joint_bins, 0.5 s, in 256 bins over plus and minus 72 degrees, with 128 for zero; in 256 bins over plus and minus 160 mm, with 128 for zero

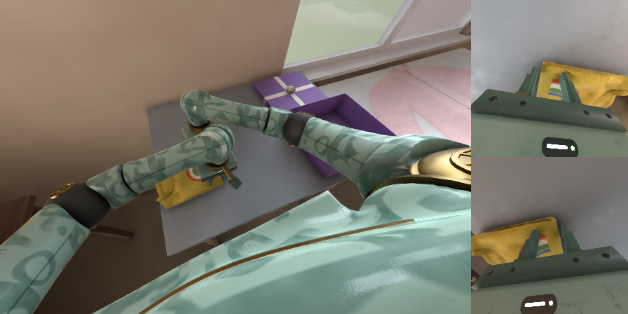R joints 61 17 -63 85 95 -117 -84, 501 -65 35, 0 7 -100, -1 -100 -7, 43. L joints 66 -1 -85 93 99 -125 134, 367 -66 35, 5 7 -100, 1 100 7, 43. Torso joints 312. Base. Head -25 58. Camera 139 -29 533, 48 -22 -85, -42 -91 0

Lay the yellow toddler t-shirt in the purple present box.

127 127 127 126 126 129 126 101 126 128 128 127 125 130 126 101 128 128 128 128 128 128
